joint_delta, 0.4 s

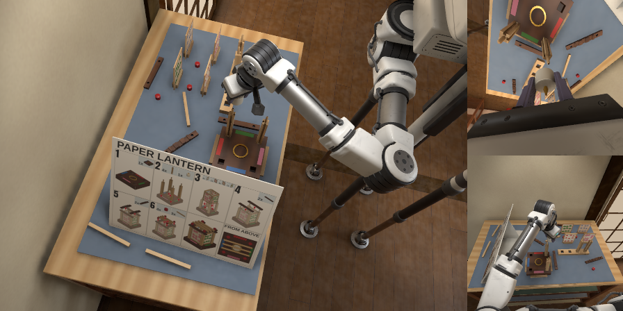R joints -94 91 74 122 -104 -88 20, 609 174 1038, 17 -21 -96, 76 65 0, 36. Torso joints 674. Base. Camera 575 753 1852, 1 -44 -90, -97 -21 10

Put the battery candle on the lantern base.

R421437559483539477737464 B500500500
